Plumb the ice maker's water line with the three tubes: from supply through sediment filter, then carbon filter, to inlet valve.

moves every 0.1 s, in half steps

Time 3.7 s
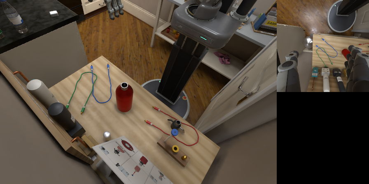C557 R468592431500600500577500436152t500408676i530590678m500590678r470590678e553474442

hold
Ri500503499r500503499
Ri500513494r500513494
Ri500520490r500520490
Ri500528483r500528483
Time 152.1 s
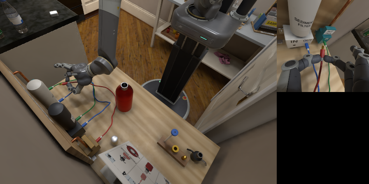C557 R421662364420560501467455583007t500482659i530595676m500512661r470595676e496532403

R529588432522448488500
R526576435517452495500
R520560448512464498500
R512546464506476497500
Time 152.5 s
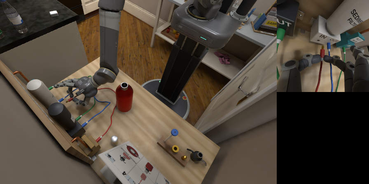C557 R426680349426565483439446559007t500482659i530595676m500512661r470595676e495544398

R503526479502488498500
R498510490
R497500492t500521486i500499501m500468475r500499500
R497500494t500518488i500496502m500472480r500495502
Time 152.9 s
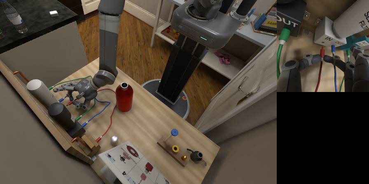C557 R426682346427565481437446556007t500482659i530595676m500512661r470594676e494547397

Rt500514491i500493503m500477485r500493503
Rt500511493i500495502m500482489r500495502
Ri500499500r500499500
Ri500503499r500503499
R500500500
R497500496i500503498r500504499
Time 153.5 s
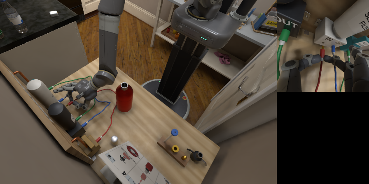C557 R425682346427566481437447556007t500482659i530592678m500512661r470592678e494547397

R495500493
R492500489
R490498489
R491498493500500502500
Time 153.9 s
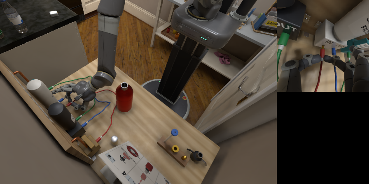C557 R424682344427566480437447556007t500482659i530593676m500512661r470594677e495548395

R495500495
R497500496
hold
Rt500513492i500501500m500479486r500500499
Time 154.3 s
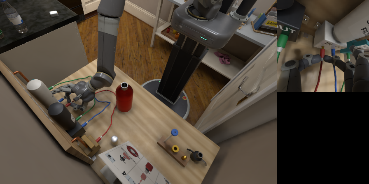C557 R423682343427565481437446556007t500482659i530593676m500512661r470594677e495548395

Rt500515490m500476483
Rt500518488i500501500m500471479r500501499
R495500495t500520486m500469476
R492500491t500522485m500466473
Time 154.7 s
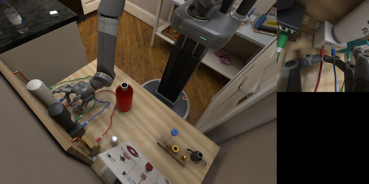C557 R423682343427565481437446556007t500482659i530595676m500512661r470594676e495548394

R492498489
R492498489
R492500491
hold
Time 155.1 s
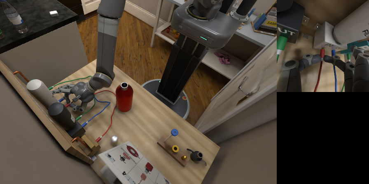C557 R422682342427565481437446557007t500482659i530595676m500512661r470595676e495549394

hold
R495498495t500512493m500481488
R497498496t500499500m500499500
R500498498t500498500m500501500
R500500500t500497500m500503500
R501504506t500496500m500505500
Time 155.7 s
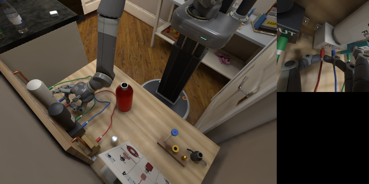C557 R422682342427565481437446556009t500481659i530595676m500513661r470595676e495548394

R504508513t500497500m500504500
R505508515t500500499i500510495m500503500r500510495
R502508514t500502499i500519489m500501499r500517491
Ri500520488r500517491
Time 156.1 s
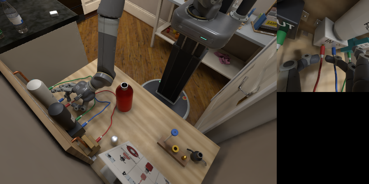C557 R423684345427565481437446556015t500479659i530603672m500517661r470603672e494549395

Ri500519488r500516490
Rt500501500i500513491r500514490
Rt500501500i500508494r500510491
Rt500504500i500504496m500496500r500507494
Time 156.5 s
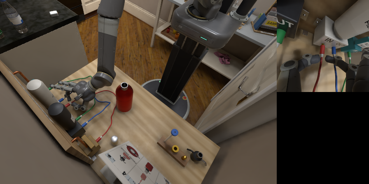C557 R423684345427565481437446556013t500480658i530623659m500517660r470621660e494550396

R500500502t500505500m500495500
Rt500505500m500495500
Rt500505500m500495500
Rt500504500m500495500
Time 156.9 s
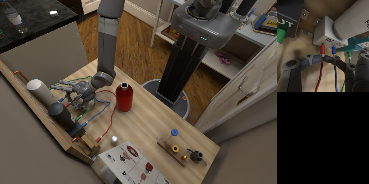C557 R423684345427565481437446556005t500484659i530620661m500512660r470625657e494550396

Rt500505499m500494499
Rt500501499m500498499
Rt500508495i500503497m500488493r500497502
Rt500512492i500499501m500481488r500493506
Rt500514491i500495504m500479486r500493506
Ri500494505m500479486r500492506
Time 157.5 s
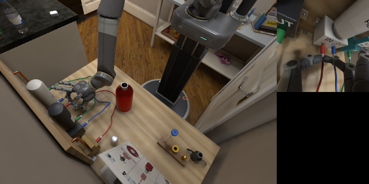C557 R423684346427565481437446556000t500486658i530617664m500510660r470620661e494550396

Ri500493505r500492506
R500500498i500494504r500492506
Rt500511493i500496503m500481489r500492505
R497498496t500510495m500484491r500492505
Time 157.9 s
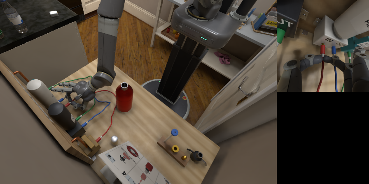C557 R423684346427565481437446556000t500487658i530606672m500509660r470610668e494550396

R494498491t500510494r500492505
R489496486m500482489r500492505
R489496484t500513492m500479487
R487496482t500515491m500476485r500497501
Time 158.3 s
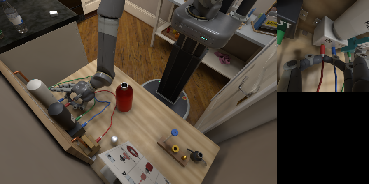C557 R422684345427565481437446557000t500487657i530607671m500510659r470601674e495550395

Rt500516490m500474482
R489496484t500518488m500471479r500499500
Rt500520487m500469477r500497501
Rr500496502
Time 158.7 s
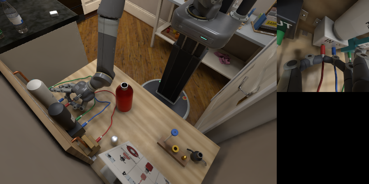C557 R422684345427565481437446557000t500488656i530607671m500509659r470599675e495550395

Rr500496502
R489494482t500519488
R488494478
R486494476
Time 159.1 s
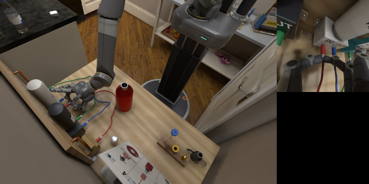C557 R422684345427565481437446557000t500488656i530607671m500509659r470595676e495550395

R483494472
R484494474
R481492471
R479492469
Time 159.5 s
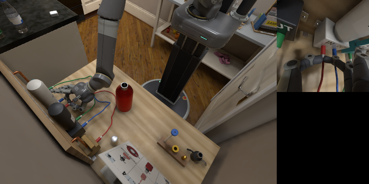C557 R422684344427566481437447557000t500488656i530607671m500509658r470595677e495551393

R476492467
R476492467
R476494467
hold
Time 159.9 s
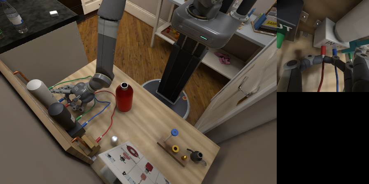C557 R421685343427565481437447557000t500488655i530607671m500510657r470595677e495551393

hold
R484492478t500518490m500470480e501500496
R492492487t500509494i500505497m500480488r500508496e499498504
R497494494t500493502i500505496m500502499r500517491
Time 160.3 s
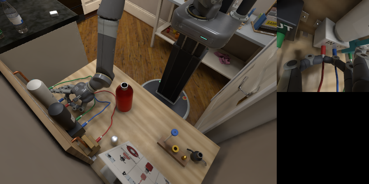C557 R422685344427565480437446557000t500488655i530608670m500510658r470596676e494551395

R502490502t500481503i500512491m500519502r500528482
R514474502t500479504m500522502r500521485
R527458504500500498500t500482503i500510492m500519502r500513489
R542434507499502496500t500492502i500507494m500508501
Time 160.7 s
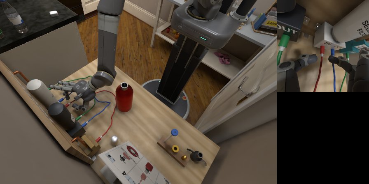C557 R424681344427565480437446556032t500472659i530619662m500526660r470620661e495545396

R559420511499504492500t500498500m500501500
R572414508496504490500t500501499
R583414509496506487500
R588416506497506484500e549396512
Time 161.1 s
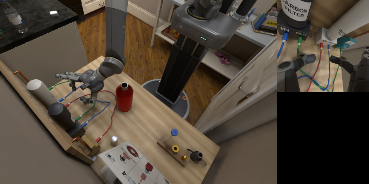C557 R440661346431569481436452560040t500467658i530624657m500530660r470619662e502523399

R593418501498506486500
R597424498496506487500
R601428496495506485500
R602436493497506484500
